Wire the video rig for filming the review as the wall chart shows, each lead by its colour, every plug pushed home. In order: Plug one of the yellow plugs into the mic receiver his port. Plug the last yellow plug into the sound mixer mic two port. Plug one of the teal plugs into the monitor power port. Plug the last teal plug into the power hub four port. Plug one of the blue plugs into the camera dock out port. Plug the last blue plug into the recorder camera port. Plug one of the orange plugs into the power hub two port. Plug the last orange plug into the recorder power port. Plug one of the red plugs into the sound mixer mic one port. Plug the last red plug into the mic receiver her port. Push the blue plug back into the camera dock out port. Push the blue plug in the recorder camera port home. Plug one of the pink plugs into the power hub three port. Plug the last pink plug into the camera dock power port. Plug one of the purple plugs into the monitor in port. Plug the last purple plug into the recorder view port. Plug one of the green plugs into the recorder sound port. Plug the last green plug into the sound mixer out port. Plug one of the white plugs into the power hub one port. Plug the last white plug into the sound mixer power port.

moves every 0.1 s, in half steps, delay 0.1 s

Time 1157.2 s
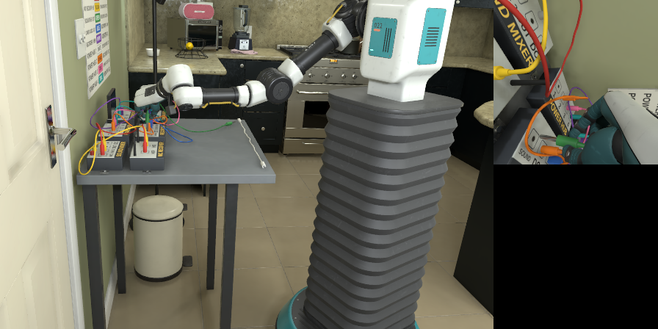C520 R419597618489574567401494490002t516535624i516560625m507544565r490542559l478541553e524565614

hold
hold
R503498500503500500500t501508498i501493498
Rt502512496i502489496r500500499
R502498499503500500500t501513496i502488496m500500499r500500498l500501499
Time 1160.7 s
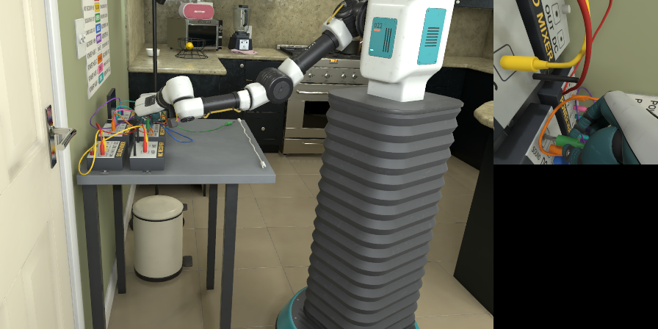C520 R420603618488567574401498486001t516536624i516559625m507544564r490543556l478542552e524565613

R503498500
hold
R503498500
hold
R503500500t503512496m499501499l500500499
R503504500t503515495i502485495
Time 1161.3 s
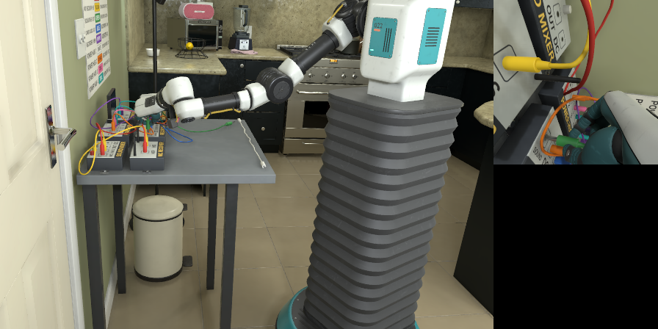C520 R419603618488567574401498486001t516536624i516559625m507545564r490543556l478542551e524565613

R506508501t503517494i503483494
R506512501t503520492i503480492
R506516501t504522491i504478491
R506516501t504525490i505476489
R508514501t504525489i505475488
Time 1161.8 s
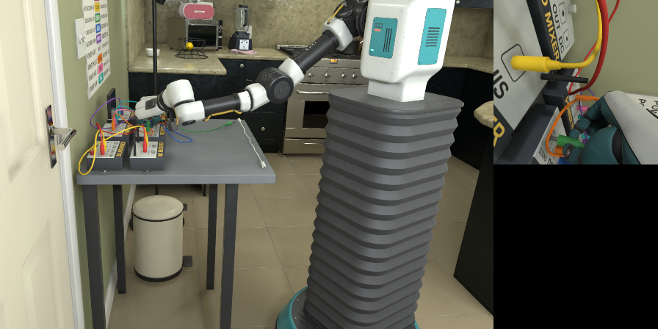C520 R420605618488566574401497486000t516537624i516559625m506545563r490543556l478542551e524565612

R508516501
R507520502
R505524504
R505526504
R508528504
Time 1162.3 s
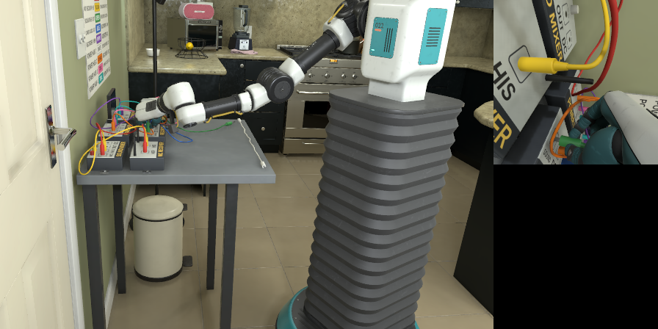C520 R420607618487566574401496486000t513538623i516559625m506545563r490543556l478542551e524564612

R506524505t508524490
hold
hold
hold
R505506504
R502498503
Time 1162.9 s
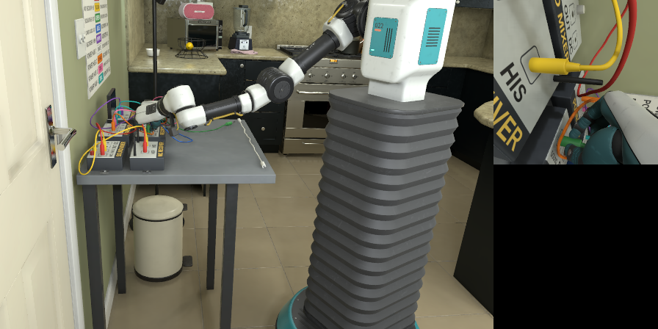C520 R420609618487566574401497486000t514538624i516559625m506545563r490543556l478542551e524564612

R500496503t509524490
R500496503
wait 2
Rt504513496i502488496
Rt499500500i500499500
Rt500498500i500502500
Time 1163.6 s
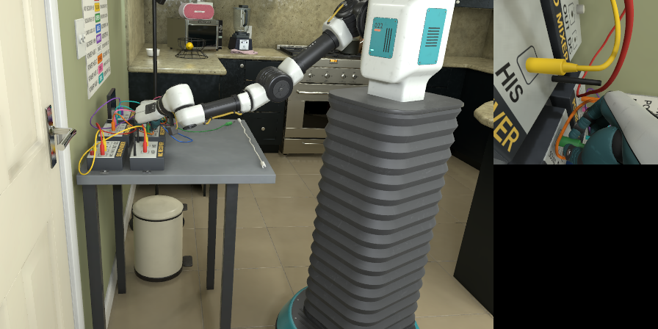C520 R420609618488566574401498486001t515536624i516559625m506545563r490543556l478542551e524564612

Rt500496500i499504500
Rt500493500i499506500m500500502r500499502l500499501
Rt500493500i499507500m500498507r500500504l501497503
R504494499t500496500i500503500m500499504r500498506l500499504
Rm500499506r500499503l501499503
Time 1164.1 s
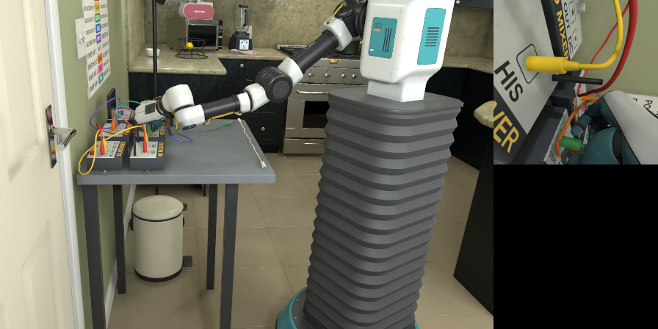C520 R419609619488567574401498486012t515528624i515566625m506544567r490542559l478540553e524564612

Rm500500505r500497504l501500505
Rm500500505r500498503
R504486492r500499503l500500504
R506472481m500500502
R509454468r500501501
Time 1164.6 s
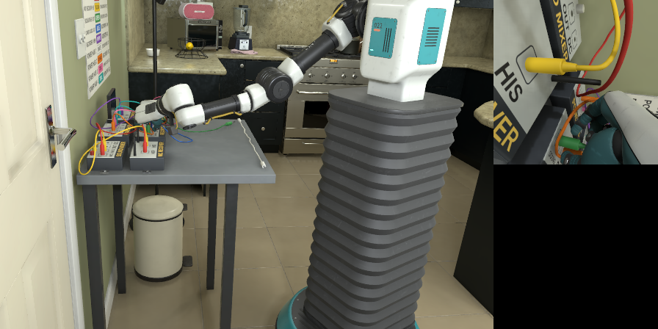C520 R420608618488567574401498486013t515527624i515566625m506544573r490539565l479539559e524564612

R511440462r500501501
R516424475502504499500
R525410503502510499500
R532404536502516499500
R539404555502518499500
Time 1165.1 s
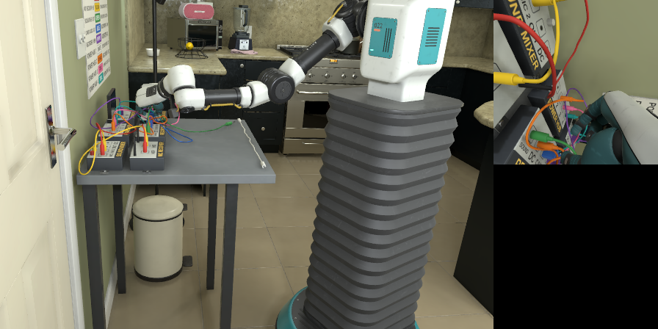C520 R423591614491566574401498490012t515527624i515566625m506543574r490540566l478539560e525564609

R547422569502520499500
R557446582502520499500
R563476590503522498500
R565498596503522498500
R566512598503522498500
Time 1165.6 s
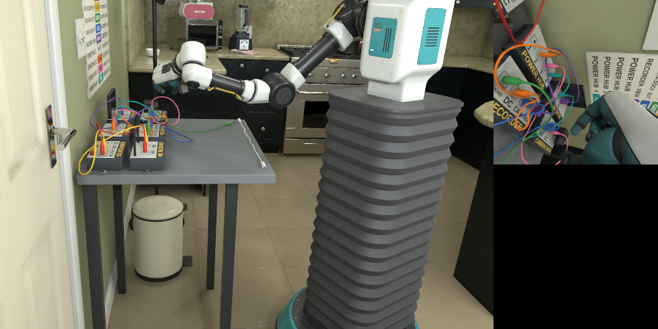C520 R436578632504566575400499506012t515527624i515566625m506543574r490540566l478539560e527570620

R566518598504522499500
R566516598504522499500
R565516596503522498500
R564516595502520499500
R566516593502520499500
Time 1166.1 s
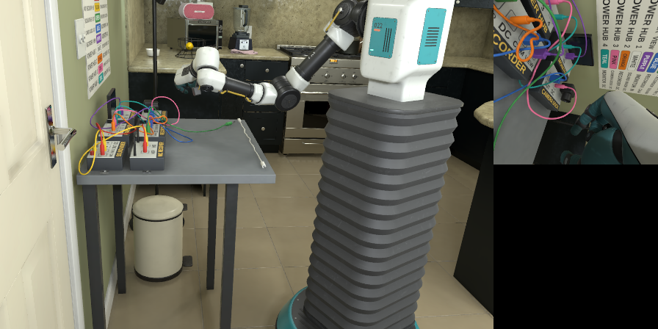C520 R454583659519564574403500525012t515527624i515566625m506543574r490540566l478539560e536577648

R567516595502522499500
R564516595502522499500
R565516596502522499500
R565516596502520499500
R564520592503520498500
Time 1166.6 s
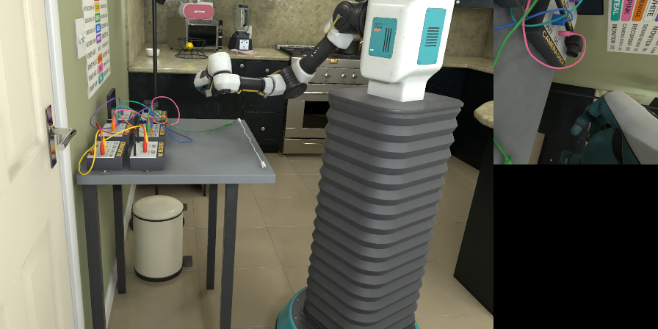C520 R469588680531563571409500540012t515527624i515566625m506543574r490540566l478539560e543571672

R560528590503520498500
R552544576502518499500
R542564559500514500500
R529580538499510498500
R514586519
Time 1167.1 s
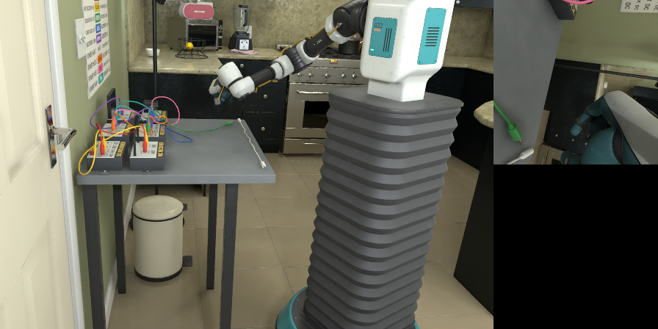C520 R482599700541562567415500553012t515527624i515566625m506543574r490540566l478539560e549552696

R505578506
R502564499
R500540497
hold
hold
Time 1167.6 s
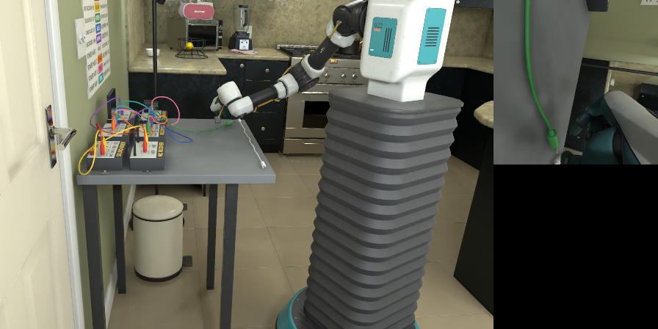C520 R483616701543561566416501554012t515527624i515566625m506543574r490540566l478539560e556567687

R500496497
hold
hold
hold
R499496498
R498496497
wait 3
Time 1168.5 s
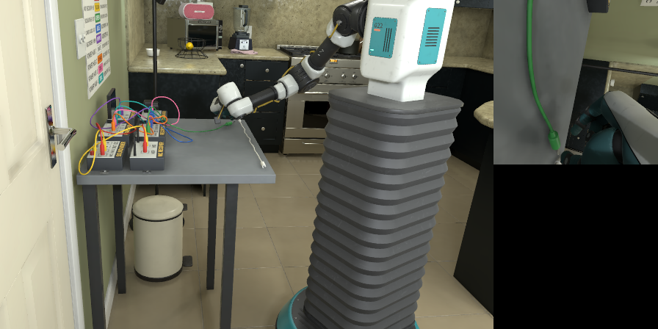C520 R483616701543562566416501554012t515527624i515566625m506543574r490540566l478539560e556568686

R500508497501502502500
R502518496501504502500
R502522496
R502518496
R500512497
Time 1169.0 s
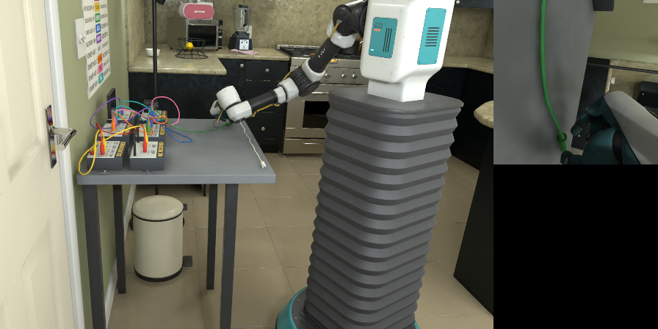C520 R483619701544561566417500555012t515527624i515566625m506543574r490540566l478539560e556571683

R502510499
R502506499
R500506497
R500502497
hold
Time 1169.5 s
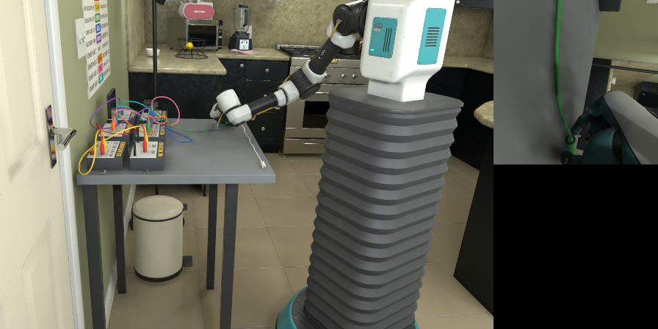C520 R483622701544561566417500555013t514527624i515566625m506543574r490540566l478539560e557573681

Rt501505499i500497499
Rt501510498i501492498m500500498r500500498l501500498
Rt502514496i502487496m500500497r500500497
Ri502490497m500500497l501500497
Rt501507498m500500497r500500497
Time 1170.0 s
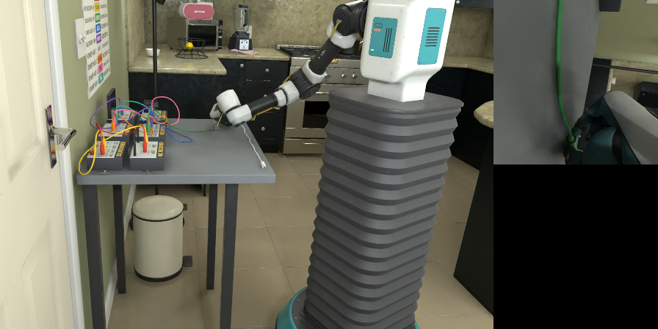C520 R483622701543561566417500555002t515535623i516561624m506543572r490540564l479539558e557573681

Ri501493498m500500497r500500497l500500498
Rm500500497r500500497l500500498
Ri501492498m500500497r500500497l500500498
R500496497t501507498m500500497l500501498
R502492499m500500497r500501497l500501498
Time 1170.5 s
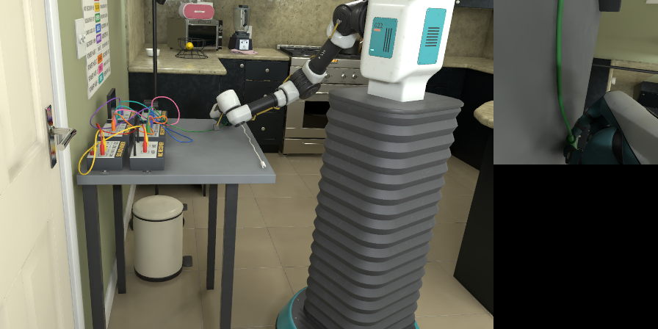C520 R483622701543561566417500555002t515535623i516560624m507544567r490540559l479540554e557573681

R502488499t501508498i501492498m500500497l500501498
R502482499t500504499i500496499m500501498l500501498
R500478497t500501500i500499500r499501499
R500480497m500501501r499501500
Rt500502500i500498500r500501501l500500501
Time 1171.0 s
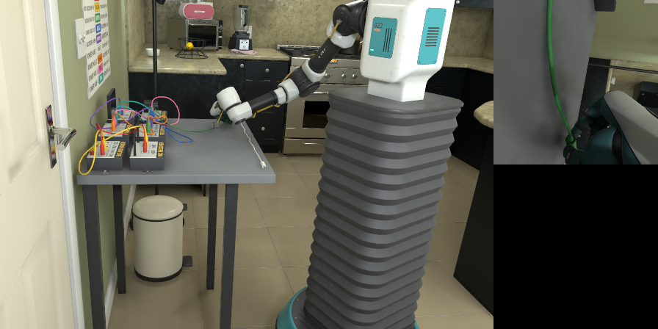C520 R483619701543562566417500555003t515535623i516561624m507545564r490542557l478541552e557571682

Rm500500502
Ri500497499r500500501
Rt501503499i501496499
R498494497t501505499i501494499
R487478490t501508498i501492498m500500499r500501499
